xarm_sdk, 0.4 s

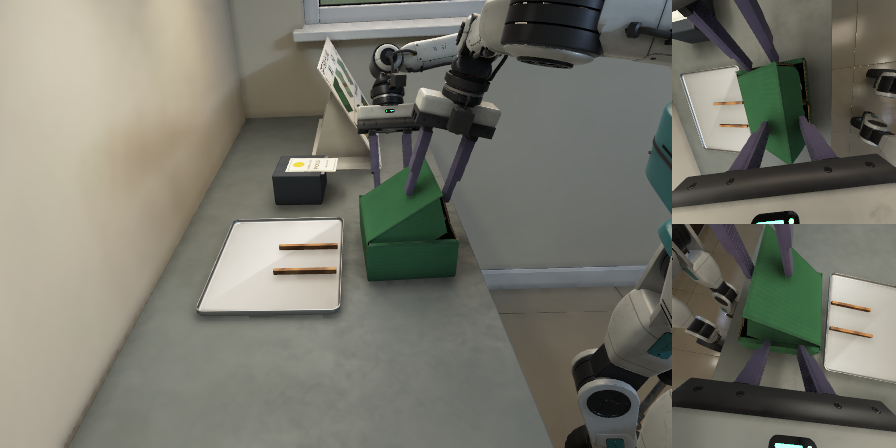R 555 -141 83, -14 52 -84, 96 27 0, 50. L 478 -36 137, 25 7 -96, -93 -26 -26, 56. Base. Camera 433 732 523, 23 -83 -51, -97 -24 -5
right.set_servo_cartesian([555.1, -141.3, 83.4, -180.0, -32.4, 105.5])
right.set_gripper_position(334)
left.set_servo_cartesian([477.9, -35.8, 136.5, -164.8, 0.0, -74.4])
left.set_gripper_position(374)
base.move(0.0, 0.0, 0.0)

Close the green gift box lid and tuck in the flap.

right.set_servo_cartesian([555.0, -141.3, 79.6, -179.9, -32.1, 105.4])
right.set_gripper_position(335)
left.set_servo_cartesian([480.3, -36.3, 128.8, -163.7, 0.0, -74.1])
left.set_gripper_position(373)
